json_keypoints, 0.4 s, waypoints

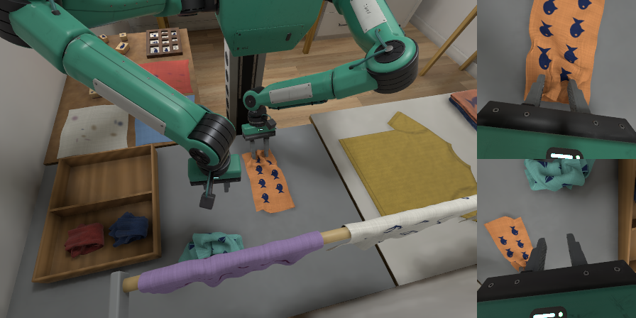R 587 -265 192, 0 0 -100, -12 -99 0, 35. L 410 -77 18, 54 -1 -84, 0 -100 1, 38. Base. Camera 826 -283 719, -50 15 -85, 24 97 3
{"right": {"points": [587.3, -265.5, 312.1, 590.7, -238.3, 192.1, 583.9, -292.6, 192.0]}, "left": {"points": [345.6, -76.6, 119.2, 410.0, -106.4, 18.2, 409.9, -48.3, 17.6]}, "base": [0.0, 0.0, 0.000]}

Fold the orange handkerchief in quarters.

{"right": {"points": [587.2, -265.2, 312.0, 590.6, -238.1, 192.0, 583.8, -292.5, 192.0]}, "left": {"points": [345.0, -76.1, 119.5, 409.6, -112.6, 18.8, 409.4, -42.5, 17.7]}}
